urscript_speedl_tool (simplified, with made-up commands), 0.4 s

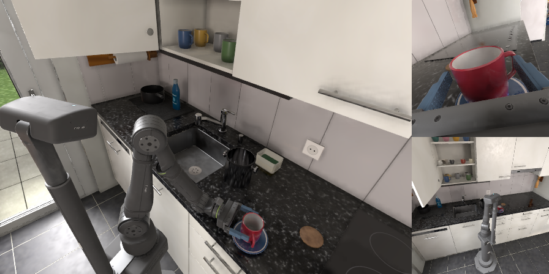R 208 715 457, 88 -4 -48, -48 0 -88, 106. Camera 788, 3 56 83, 100 -5 0

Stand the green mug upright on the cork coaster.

speedl(in_tool([0.108, -0.005, -0.031, 0.01, 0.00, 0.01]), a=5)
rq_move(0)
